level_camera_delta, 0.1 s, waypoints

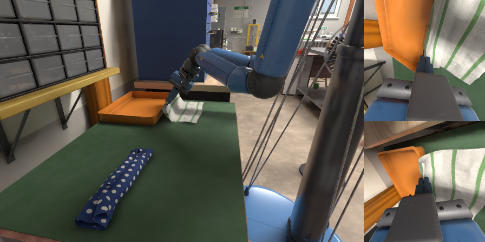R -23 283 1038, -55 83 11, 81 56 -16, 2. L -57 283 866, -55 83 11, 81 56 -16, 2. Base. Camera 1129, 0 41 91, 100 1 0

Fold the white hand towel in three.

R519505496499500499503 L519506496500500500503 B500499500
